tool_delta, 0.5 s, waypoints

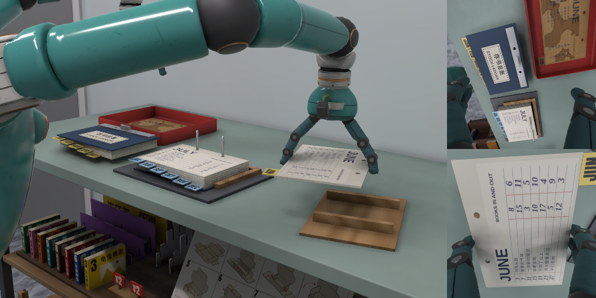R 201 312 992, 0 100 -1, -93 0 36, 126, tips 0 -83 141, 12 82 142, -12 82 142. L -233 214 1423, -1 100 0, 82 0 58, 126, tips 0 88 137, 12 -87 138, -12 -88 138. Base. Camera 406, 0 28 96, 100 -1 0

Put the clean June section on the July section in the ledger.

R465624480500501453500t500507503i500495502m500496502 L500500500t500499500i500500500m500500500 B500500500
